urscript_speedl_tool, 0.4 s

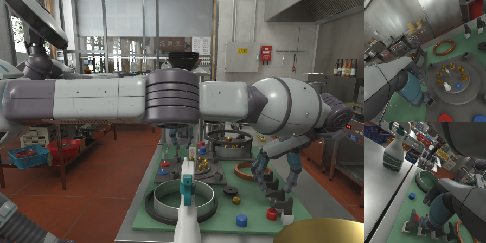R 275 344 684, -2 100 2, -97 -3 23, 45, tips 21 25 154, 30 91 155, 6 91 155. L 3 359 1092, 4 100 1, -94 4 -33, 10, tips 21 -37 152, 23 -80 155, 9 -55 84. Camera 466, 0 22 97, 100 -1 0

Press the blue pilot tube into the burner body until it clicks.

speedl(in_tool([-0.002, -0.005, 0.019, -0.01, 0.01, -0.95]), a=5) # right
rq_move(158) # right
set_thumb([0.000, 0.000, 0.000]) # right
set_index([0.000, 0.000, 0.000]) # right
set_middle([0.000, 0.000, 0.000]) # right
speedl(in_tool([-0.184, -0.010, 0.035, 0.01, 0.01, -0.34]), a=5) # left
rq_move(223) # left
set_thumb([0.000, 0.000, 0.000]) # left
set_index([0.000, 0.000, 0.000]) # left
set_middle([0.000, 0.000, 0.014]) # left
